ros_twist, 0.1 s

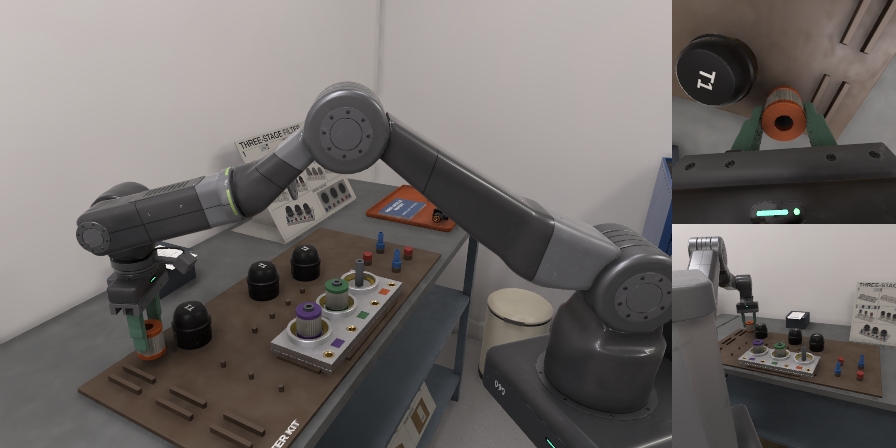R 715 -303 63, 0 0 -100, 38 93 0, 45. Base. Camera 615 435 543, -28 -88 -38, -95 30 0

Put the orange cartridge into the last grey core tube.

twist: {linear: {x: -0.084, y: 0.022, z: 0.222}, angular: {x: 0.00, y: 0.00, z: -0.16}}
gripper: {position: 0.035}
cmd_vel: {linear: {x: 0.000, y: 0.000}, angular: {z: 0.00}}
